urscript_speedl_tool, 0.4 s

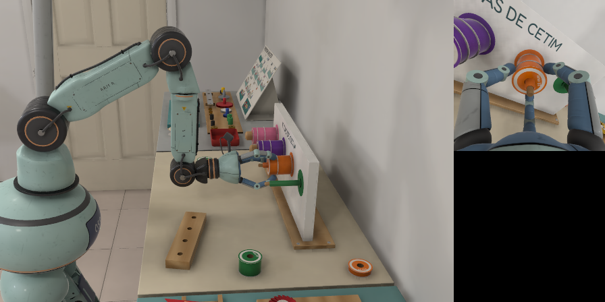R 129 579 1295, 100 -4 9, 9 -1 -100, 55, tips 0 -35 146, 30 18 147, -32 19 146. Base. Camera 729, 0 38 92, 100 -1 0

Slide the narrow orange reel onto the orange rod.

speedl(in_tool([0.001, 0.000, -0.039, 0.00, 0.00, -0.01]), a=5)
rq_move(120)
set_thumb([0.000, -0.022, 0.000])
set_index([0.020, 0.011, 0.000])
set_middle([-0.016, 0.009, 0.000])
set_base([0.000, 0.000, 0.000])
